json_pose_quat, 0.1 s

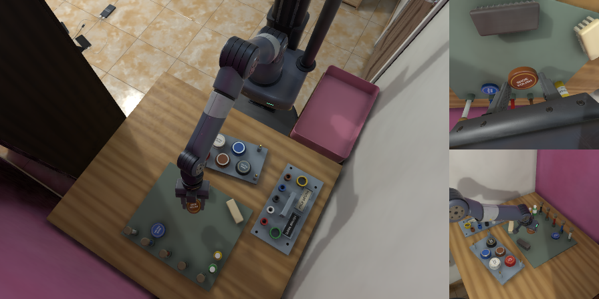R 725 6 88, 42 17 -89, -39 92 -1, 54. Base. Camera 824 168 1116, -31 -14 -94, -44 90 1
{"arm": {"position": [0.725, 0.006, 0.088], "rotation": [0.228, -0.193, 0.954, 0.041], "gripper": 0.054}, "base": [0.000, 0.000, 0.000]}

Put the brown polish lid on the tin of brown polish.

{"arm": {"position": [0.676, 0.008, 0.096], "rotation": [0.224, -0.193, 0.954, 0.042], "gripper": 0.045}}
